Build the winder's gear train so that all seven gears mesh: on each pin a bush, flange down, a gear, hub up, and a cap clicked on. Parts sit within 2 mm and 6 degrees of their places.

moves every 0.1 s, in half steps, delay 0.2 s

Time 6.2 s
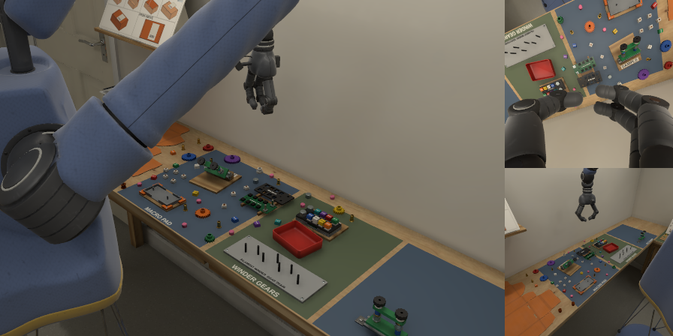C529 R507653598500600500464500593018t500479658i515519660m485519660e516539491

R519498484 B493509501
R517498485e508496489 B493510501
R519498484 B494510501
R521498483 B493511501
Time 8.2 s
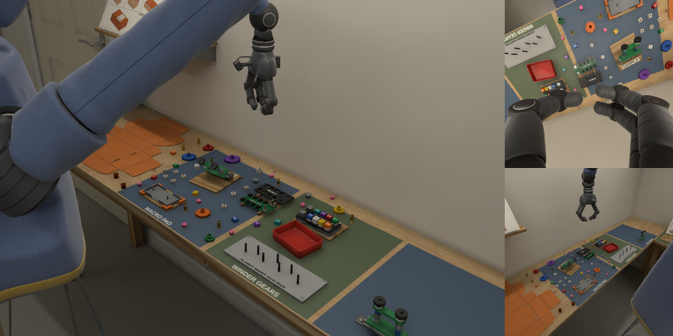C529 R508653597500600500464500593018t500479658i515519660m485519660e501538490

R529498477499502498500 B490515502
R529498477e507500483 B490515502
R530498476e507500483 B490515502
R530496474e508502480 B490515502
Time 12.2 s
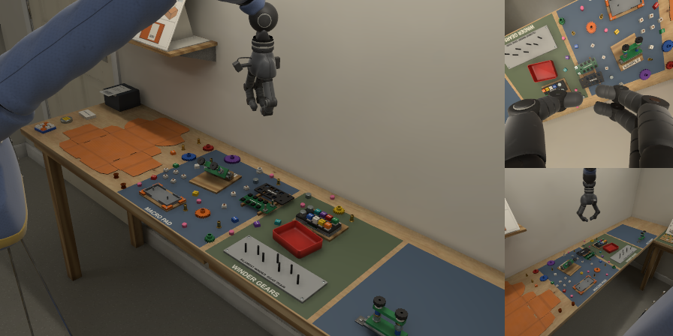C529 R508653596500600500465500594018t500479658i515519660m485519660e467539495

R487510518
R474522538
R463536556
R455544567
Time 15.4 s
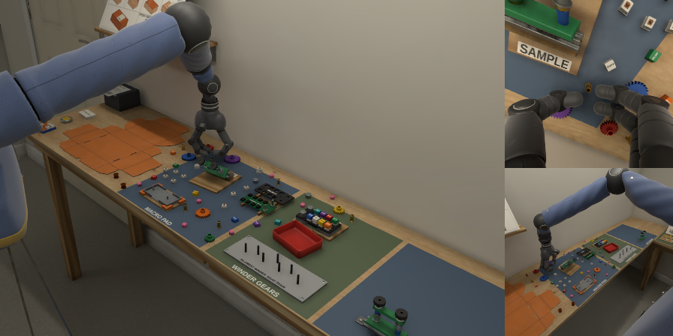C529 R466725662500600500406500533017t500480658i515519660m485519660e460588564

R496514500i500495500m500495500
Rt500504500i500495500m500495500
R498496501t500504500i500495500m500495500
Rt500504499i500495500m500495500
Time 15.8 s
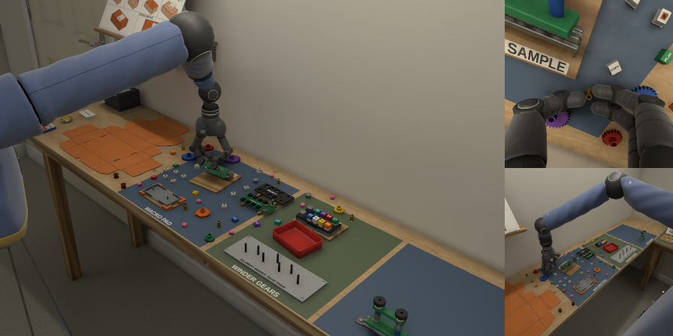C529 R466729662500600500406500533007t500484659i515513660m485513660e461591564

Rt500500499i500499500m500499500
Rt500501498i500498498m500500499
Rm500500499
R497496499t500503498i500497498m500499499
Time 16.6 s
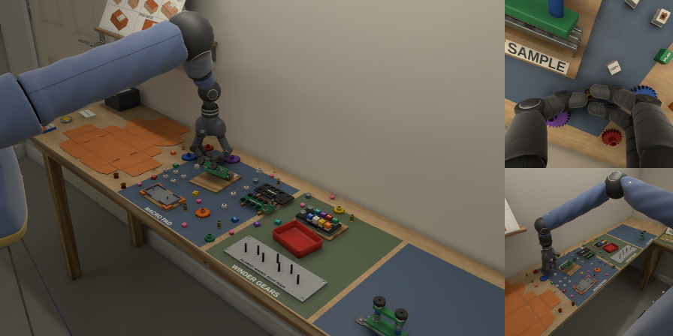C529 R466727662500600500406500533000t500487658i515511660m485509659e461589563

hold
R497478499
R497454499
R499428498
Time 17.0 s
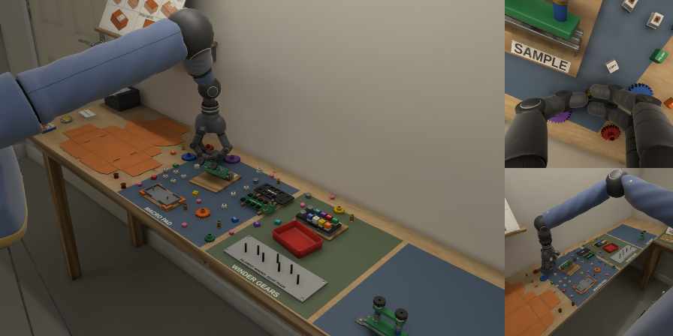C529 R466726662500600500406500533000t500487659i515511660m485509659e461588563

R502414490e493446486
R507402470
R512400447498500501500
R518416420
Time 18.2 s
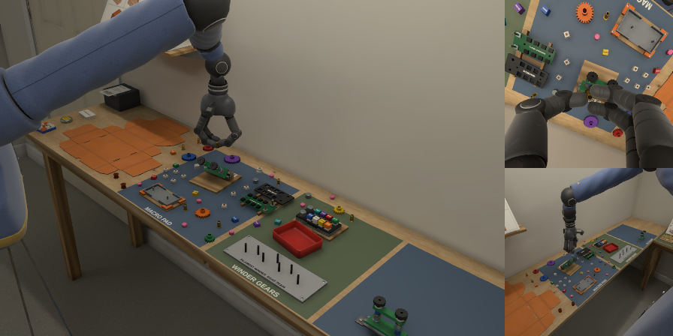C529 R476694617498600497406499533000t500487659i515511660m485509659e474560517

R522522379496500504500e522508411
R523526381495500503500e520510410
R524528383e516514411
R524528383496496502500e513514411
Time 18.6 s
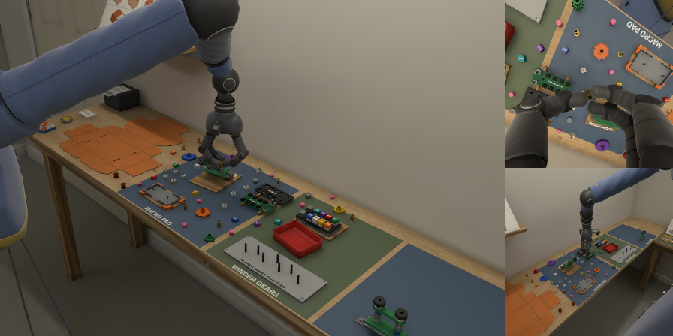C529 R481699591495600495406497533000t500487659i515511660m485509659e479561496

R524530383496490502500e510514412
R527532384499478503500e505512412
R528534386499466503500e505518411
R528532390502458504500e510544399
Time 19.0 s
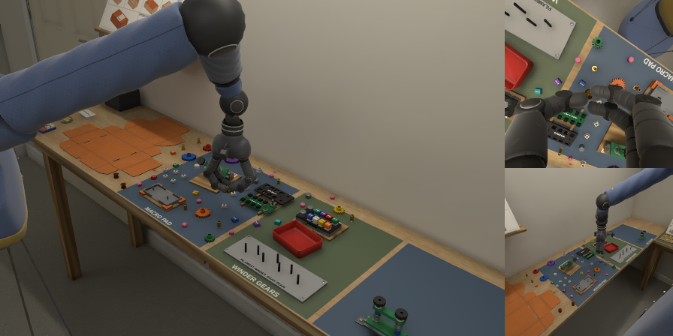C529 R487707563494600493403496525000t500487659i515511660m485509659e481563476

R529534396502454504500e516578385
R529530410501456502500e514588394
R527526424501462502500e505566421
R517524453500474500500e502538459
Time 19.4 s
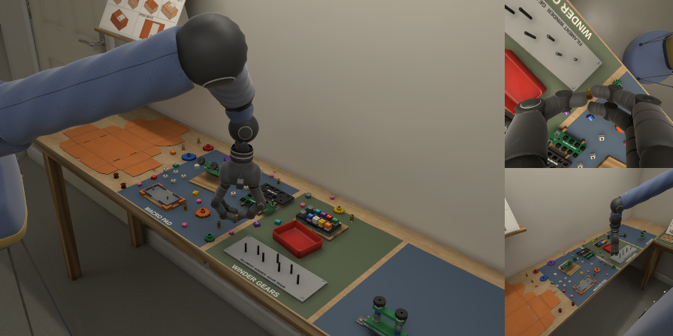C529 R493713543494600493400493497000t500487659i515511660m485509659e483575452

R509522478500488500500
R502514495
R500502500497500499500
R498496501
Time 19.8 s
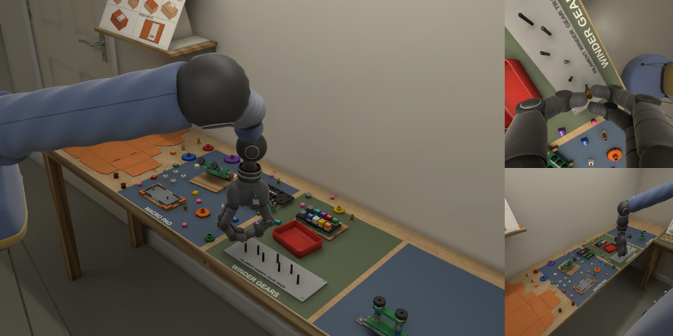C529 R497719534493600493402492482000t500487659i515511660m485509659e483581446

R498496501
hold
hold
hold
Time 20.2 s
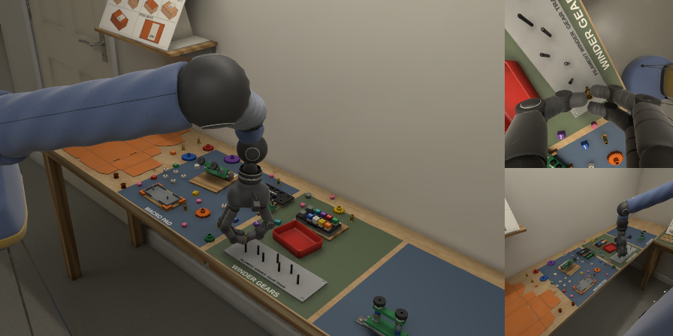C529 R497719533494600492402493482000t500487659i515511660m485509659e483580447

R497496504
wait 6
R499500503
R501502502
R501504502
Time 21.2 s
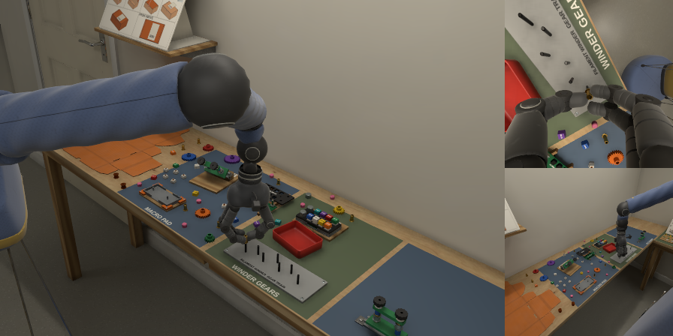C529 R497719534494600492402493482000t500487659i515511660m485509659e483580447

R498504501
R496502502
R496502502
R496504502
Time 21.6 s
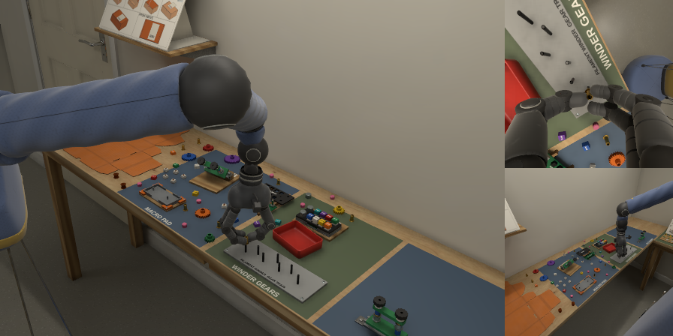C529 R497720534494599492402492482000t500487659i515511660m485509659e483581448

R498510501e506528490
R498514501t500501500i500496498e508540489
R498520501e508540489
R498520501
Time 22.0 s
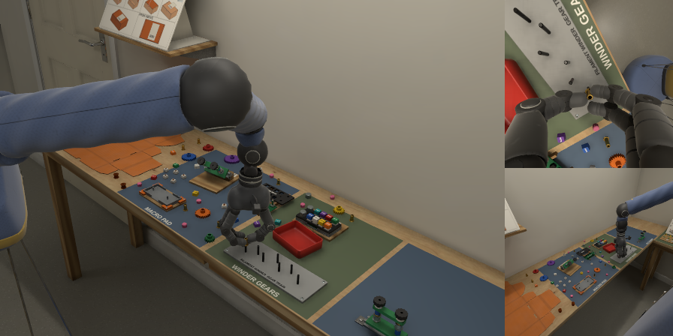C529 R497722534494600492402493482000t500487659i515511660m485509659e484585447

R498518501
R498512501
R498508501
hold
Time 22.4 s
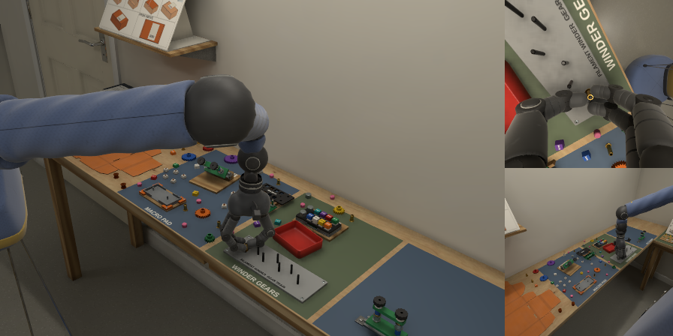C529 R497726534494600492402493482000t500487659i515511660m485509659e485589447

R498500501
hold
hold
Ri500498499
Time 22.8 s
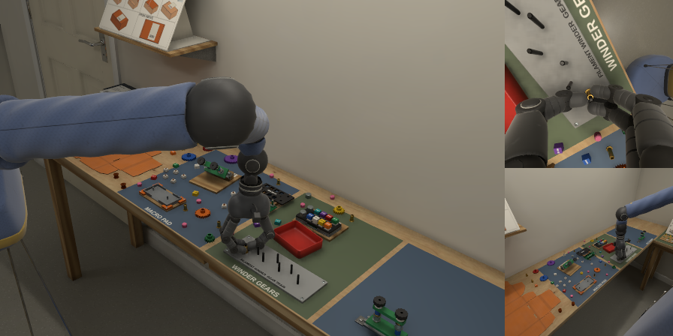C529 R498727534494600492402493482002t500487659i515513660m485509659e485590447

Rt500501500i500499500
Rt500498500i500502500m500502500
Rt500497500i500503500m500503500
Rt500495500i500504500m500505500
Rt500496500i500505500m500506500
Rt500497500m500505501
Ri500502500m500504501
hold
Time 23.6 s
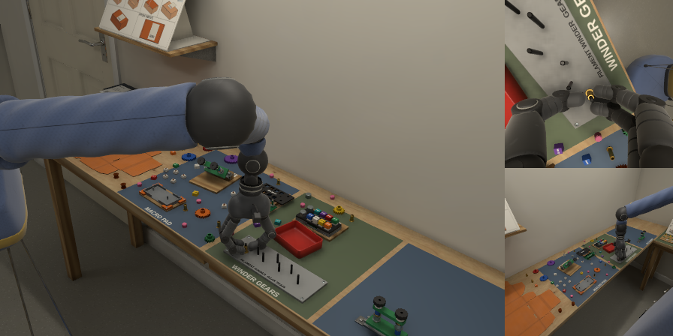C529 R498728534494600492402493482012t500482659i515517660m485515659e485590447

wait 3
R498486501
R498466501
R491446509502504499500t500498500i500501500m500502500
R482434522503510496500
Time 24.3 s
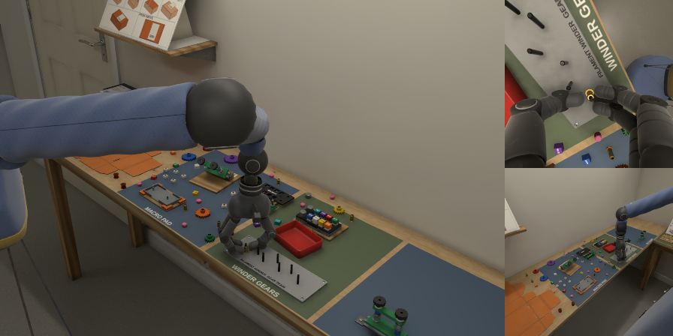C529 R498726534494600492402493482013t500482659i515518660m485517660e485588446

R467438550504516496500e496472515
R448458580504520496500i500501500e506484544
R436482601505522493500e514500569
R434502605505524493500e518510576
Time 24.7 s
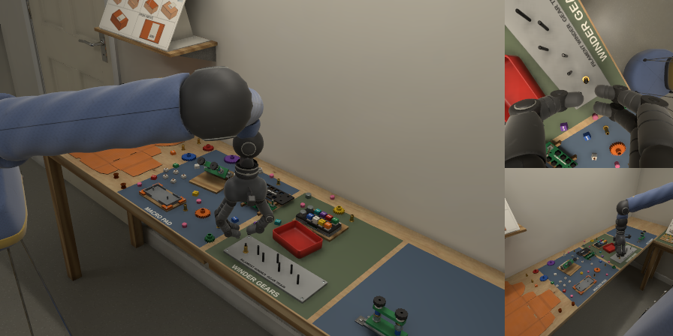C529 R493714541496600495401495490016t500480659i515518660m485518660e484583449

R440516590504522496500e518520572
R453532571505520497500e515528557
R468540547504516498500e513536540
R484542521503510501500e510536520
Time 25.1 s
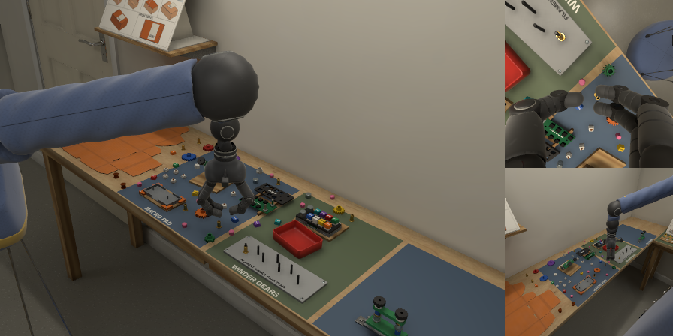C529 R481716561500600498400500506016t500480659i515519660m485519660e488585466

R494530505
R497514499
hold
hold
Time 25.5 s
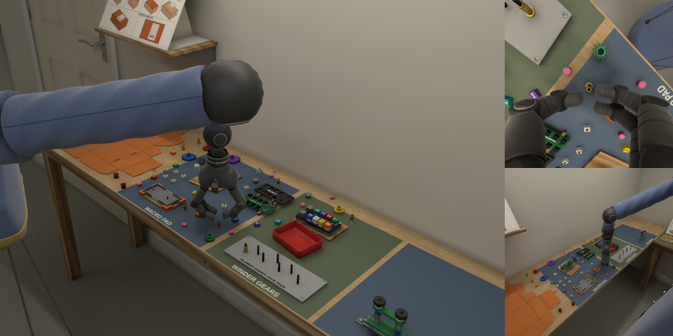C529 R478724566500600500401500513016t500480659i515519660m485519660e489590469

hold
hold
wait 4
R497498499
hold
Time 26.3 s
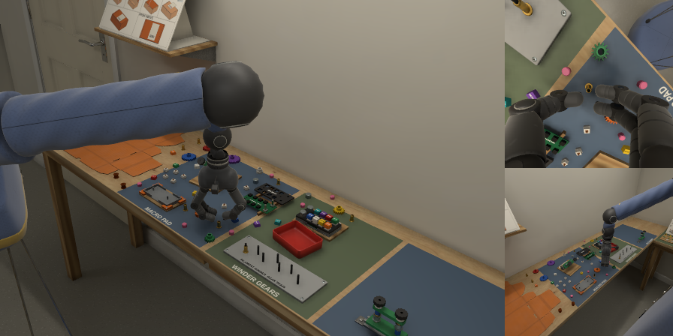C529 R478724565500600500401500513016t500480659i515519660m485519660e489590469

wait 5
R496508502t500502499i500498499m500499499
R496518502t500503499m500498499
R498522501t500505500i500495500m500495500
R498520501i500495500
Rt500503501m500496501
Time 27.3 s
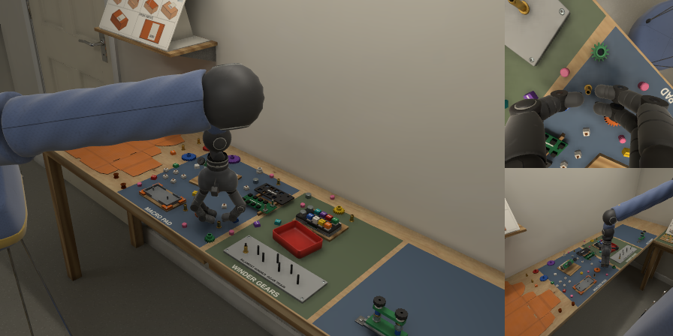C529 R478726566500600500401500512013t500482658i515518660m485518659e490593469

R498502501t500503500i500495500m500495500
Rt500503500i500495500m500495500
Rt500504500i500495500m500495500
Rt500499500i500499500m500499500
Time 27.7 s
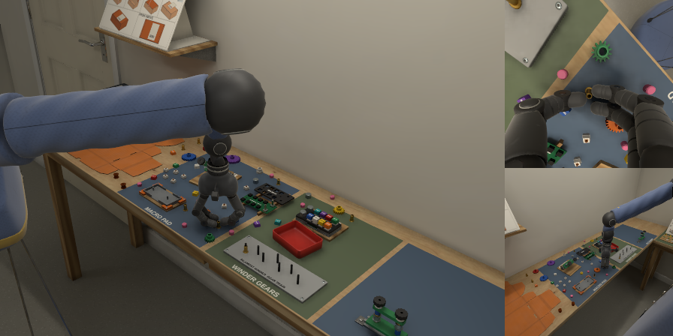C529 R478729565500600500401500513003t500486659i515512660m485511660e490594470

Rt500501498i500498498m500500499
hold
R496496502t500503498i500497498m500499499
R496486502t500503499i500497499
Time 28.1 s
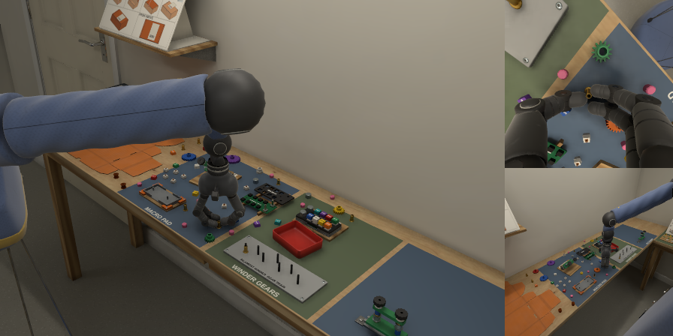C529 R478729566500600500401500513002t500486659i515511660m485509659e490594470

R497478499
R497482499
hold
R498498501t500502499
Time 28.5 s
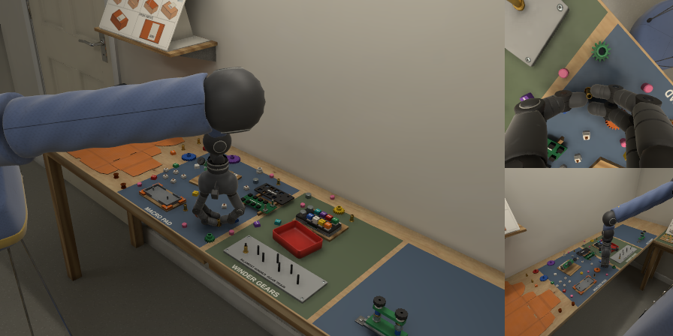C529 R478726565500600500401500513001t500487658i515512661m485509659e489592469

hold
R498494501
R500480496499494498500
R507466487499486498500
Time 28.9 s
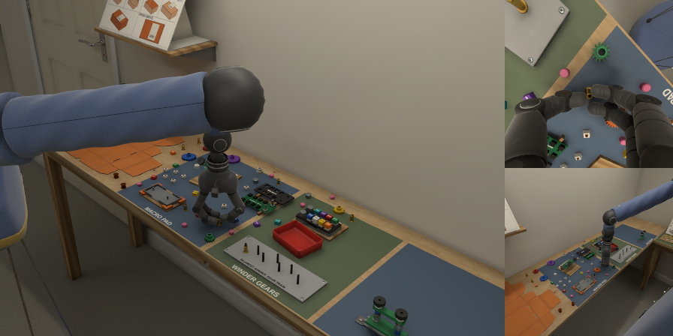C529 R478726565500600500401500513001t500487659i515512661m485509659e489592469

R519458470500478500500e489470465
R532456453500470500500
R547460434500466500500
R558464420500462500500
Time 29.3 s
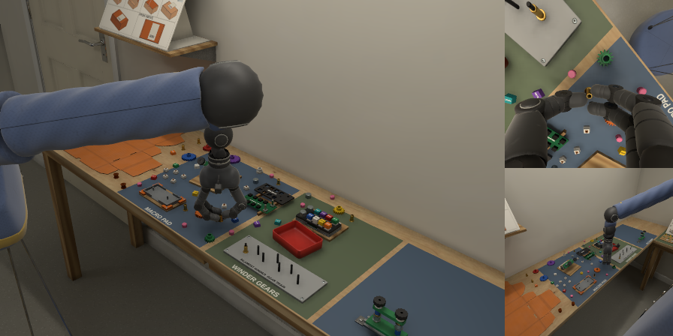C529 R481720561500600500400500501001t500487659i515512661m485509659e487586461

R563474411498462501500e478484411
R564480410498462501500e476484420
R562488413500462500500e476494425
R558496420499462498500i500496498e479502432
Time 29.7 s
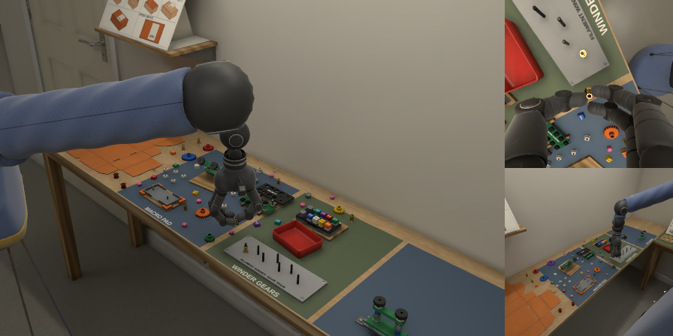C529 R493713544500600500404500473001t500487659i515512661m485509659e482582443

R549506428499462498500e484508445
R539514445499466498500
R521524467497476499500e500530478
R509526487497486499500e507546487
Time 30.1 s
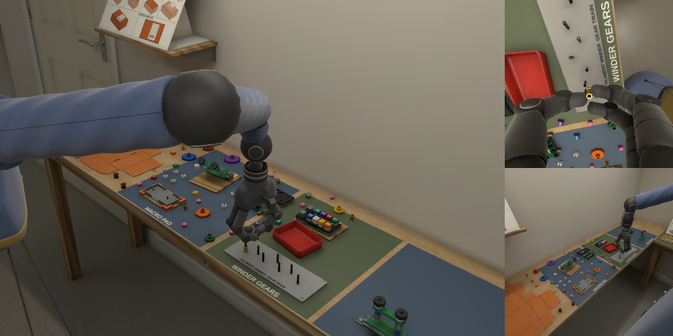C529 R506714527499600501415500448001t500487659i515512661m485509659e479583431

R501518497499494498500e506540490
Re502516495
hold
hold
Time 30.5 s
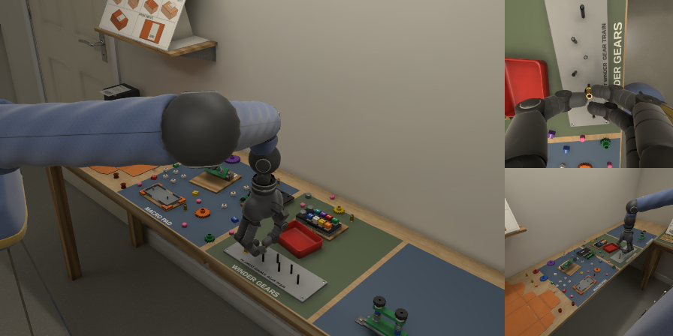C529 R508719524500600500420500440001t500487659i515512661m485509659e479589429

hold
hold
hold
hold
hold
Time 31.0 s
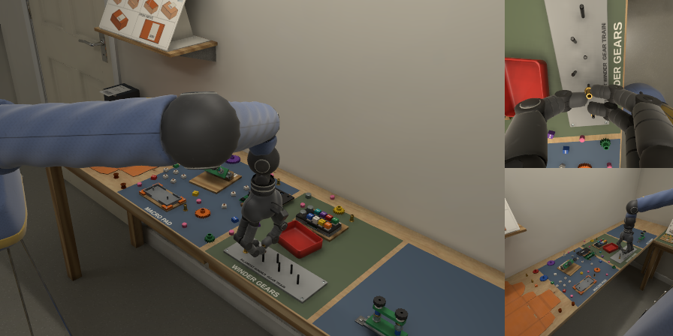C529 R508719524500600500420500440001t500487659i515512661m485509659e479589429

R496498502
R497500504
R496504502
R498504501
R498504501
R496502502
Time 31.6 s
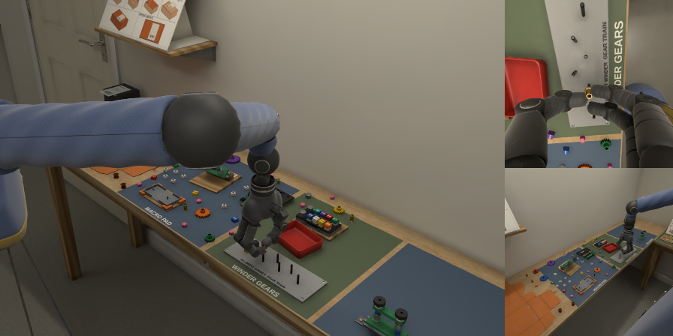C529 R508720524500600500420500440001t500487659i515512661m485509659e480589429

R496504502
R496508502t500501500
R498516501
R498520501
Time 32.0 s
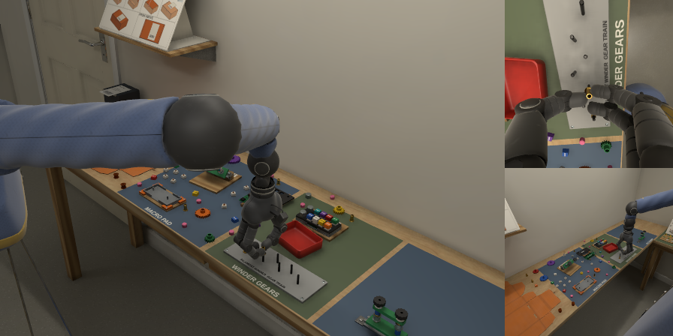C529 R508721524500600500420500440001t500487659i515512661m485509659e480590429

R498518501
R498514501
R498512501
R498508501
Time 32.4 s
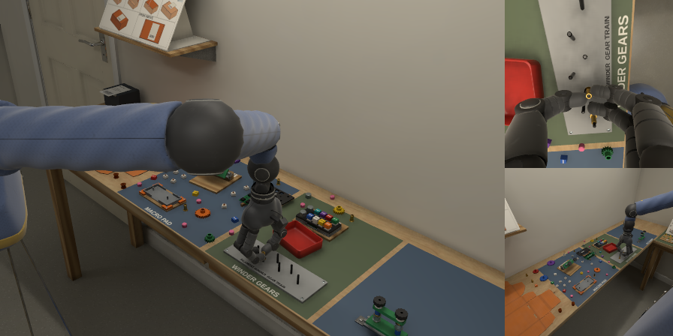C529 R508725524500600500420500440001t500486659i515511660m485509659e481593430

R498502501
hold
hold
Ri500498499
Rt500500501i500499500
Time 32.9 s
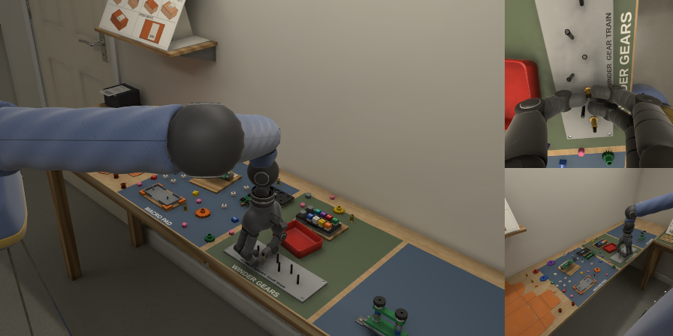C529 R508727524500600500420500440001t500486659i515511660m485509659e481593430

Rt500498500i500502500m500502500
Rt500497500i500503500m500503500
Rt500495500i500505500m500505500
Rt500496500i500505500m500506500
Ri500503500m500505501
Rt500500499
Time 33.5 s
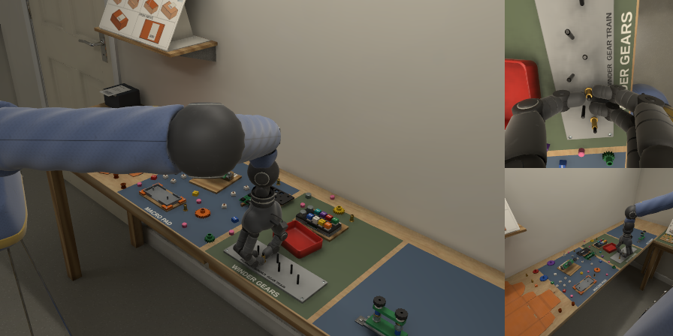C529 R508727524500600500420500440010t500482659i515516660m485513659e481594430

Rm500502501
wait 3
R496486502
R496468502
R498450510500508500500t500498500i500502499m500503500e495476498
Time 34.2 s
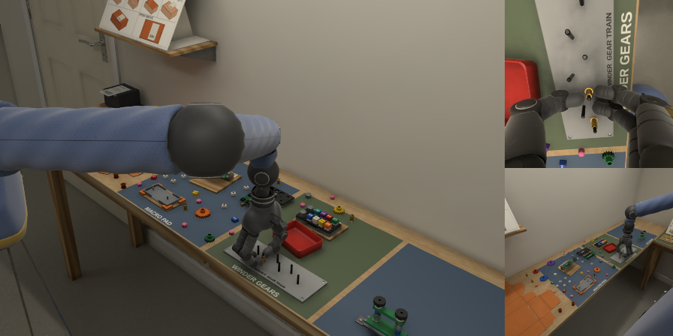C529 R508727524500600500420500440013t500482658i515517660m485516660e481593430

R502438526503526501500
R508442556504542500500i500502500m500502500
R513458589506550499500
R517472614507552501500e527502581
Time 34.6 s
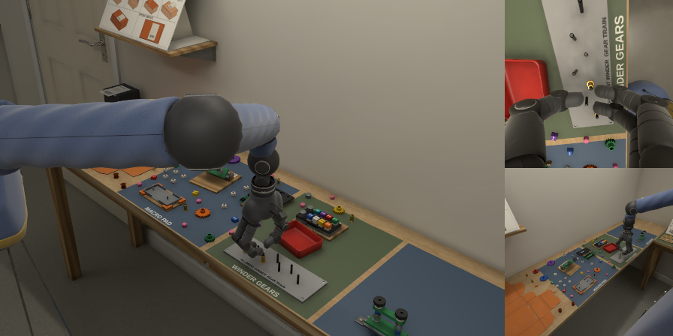C529 R508716528500600502413501451016t500480658i515518660m485519660e480589432

R518482625507552501500e528506587
R518486625507548501500e526512592
R517490623507546501500e523518591
R519492623507544501500e521520595
